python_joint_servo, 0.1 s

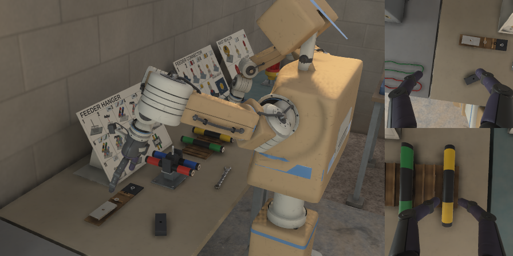R joints 98 61 -127 98 -43 -12 -145, 441 -432 70, 35 0 -94, 0 -100 0, 35, tips 0 -26 146, 0 25 146. L joints 135 55 -129 128 -71 -1 -103, 389 364 245, 34 6 -94, 17 -99 0, 105, tips 0 61 146, 0 -60 147. Torso joints 589. Base. Camera -251 1210 894, 41 -81 -43, -88 -47 4
right.servo_j([1.717, 1.058, -2.214, 1.718, -0.753, -0.218, -2.539])
right.gripper.move(0.035)
right.move_thumb(0.000, -0.026, 0.146)
right.move_index(0.000, 0.025, 0.146)
left.servo_j([2.362, 0.957, -2.245, 2.227, -1.232, -0.013, -1.795])
left.gripper.move(0.105)
left.move_thumb(0.000, 0.061, 0.146)
left.move_index(0.000, -0.060, 0.147)
torso.move(0.589)
base.move(0.000, 0.000, 0.000)

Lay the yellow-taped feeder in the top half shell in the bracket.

right.servo_j([1.671, 1.042, -2.218, 1.689, -0.707, -0.225, -2.552])
right.gripper.move(0.034)
right.move_index(0.000, 0.026, 0.146)
left.move_thumb(0.000, 0.062, 0.146)
